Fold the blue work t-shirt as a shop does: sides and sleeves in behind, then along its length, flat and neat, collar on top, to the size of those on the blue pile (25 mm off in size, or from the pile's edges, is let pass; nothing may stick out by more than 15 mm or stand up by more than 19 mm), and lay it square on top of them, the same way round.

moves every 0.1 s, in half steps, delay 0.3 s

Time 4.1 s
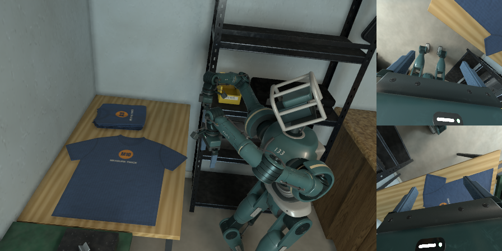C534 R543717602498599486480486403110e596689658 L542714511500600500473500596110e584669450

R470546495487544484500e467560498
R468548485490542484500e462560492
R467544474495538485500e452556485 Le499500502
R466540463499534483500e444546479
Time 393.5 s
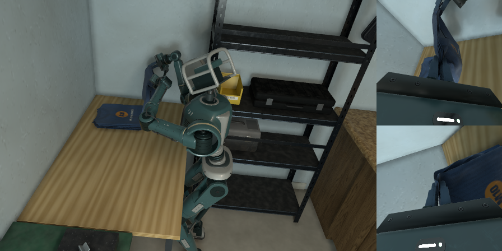C534 R454716750417553520550585482007e524755721 L467719696463543582579562503007e470717581

hold
hold
hold
hold
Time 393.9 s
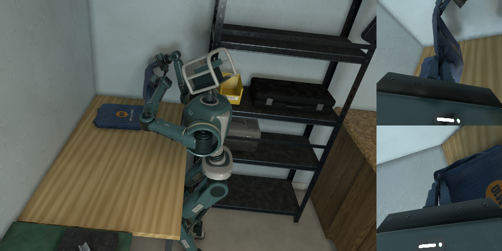C534 R453716750417553520550585482007e524755721 L467719696463543582579562503007e470717581

hold
hold
hold
R500504500 L501504498
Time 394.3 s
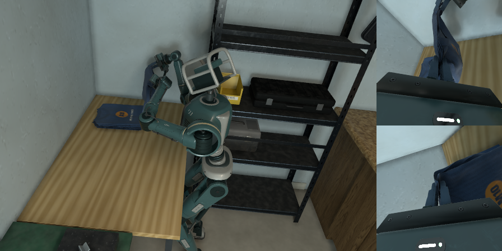C534 R453716750417553520550585482007e524755721 L467719696463543582579562503007e470717581

R497508500500500503500 L501508498
R497514500 L498512499
R497518500500502503500 L497516500502500501500
R494522500500502506500 L496522499
R490524499 L493524499500500503500
